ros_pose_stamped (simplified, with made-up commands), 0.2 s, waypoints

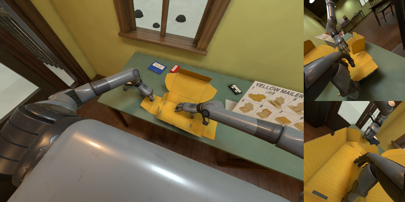R 459 -88 16, 3 4 -100, 14 99 4, 96, tips 17 -16 120, 29 106 123, 6 106 125, -18 107 121. L 467 196 42, 0 -13 -99, 8 99 -13, 28, tips 17 -15 108, 27 -76 109, 6 -44 75, -13 -40 67. Base. Head 21 60. Camera 106 27 696, 47 18 -87, 36 -93 0
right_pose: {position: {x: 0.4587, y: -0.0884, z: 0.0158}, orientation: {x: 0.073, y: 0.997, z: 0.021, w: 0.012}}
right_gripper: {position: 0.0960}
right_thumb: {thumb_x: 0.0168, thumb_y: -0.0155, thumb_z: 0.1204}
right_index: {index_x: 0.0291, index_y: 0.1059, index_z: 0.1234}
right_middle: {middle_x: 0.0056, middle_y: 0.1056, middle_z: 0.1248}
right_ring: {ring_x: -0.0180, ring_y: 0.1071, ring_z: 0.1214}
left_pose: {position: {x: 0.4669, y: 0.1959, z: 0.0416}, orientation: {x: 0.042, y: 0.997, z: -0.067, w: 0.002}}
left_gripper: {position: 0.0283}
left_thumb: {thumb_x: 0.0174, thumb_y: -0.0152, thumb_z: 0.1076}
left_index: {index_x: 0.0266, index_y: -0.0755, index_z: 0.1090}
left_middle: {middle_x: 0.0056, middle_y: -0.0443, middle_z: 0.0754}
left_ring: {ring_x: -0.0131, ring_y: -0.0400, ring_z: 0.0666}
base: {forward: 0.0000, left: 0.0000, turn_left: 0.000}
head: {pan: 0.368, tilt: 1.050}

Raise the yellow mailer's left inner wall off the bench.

right_pose: {position: {x: 0.4554, y: -0.0925, z: -0.0022}, orientation: {x: 0.065, y: 0.998, z: 0.010, w: 0.004}}
right_gripper: {position: 0.0889}
right_thumb: {thumb_x: 0.0147, thumb_y: -0.0072, thumb_z: 0.1222}
right_index: {index_x: 0.0295, index_y: 0.1062, index_z: 0.1239}
right_middle: {middle_x: 0.0056, middle_y: 0.1040, middle_z: 0.1263}
right_ring: {ring_x: -0.0179, ring_y: 0.1071, ring_z: 0.1214}
left_pose: {position: {x: 0.4641, y: 0.1477, z: 0.0656}, orientation: {x: 0.048, y: 0.996, z: -0.071, w: -0.003}}
left_gripper: {position: 0.0218}
left_thumb: {thumb_x: 0.0164, thumb_y: -0.0212, thumb_z: 0.1049}
left_index: {index_x: 0.0267, index_y: -0.0758, index_z: 0.1085}
left_middle: {middle_x: 0.0056, middle_y: -0.0435, middle_z: 0.0744}
left_ring: {ring_x: -0.0134, ring_y: -0.0399, ring_z: 0.0660}
base: {forward: 0.0000, left: 0.0000, turn_left: -0.002}
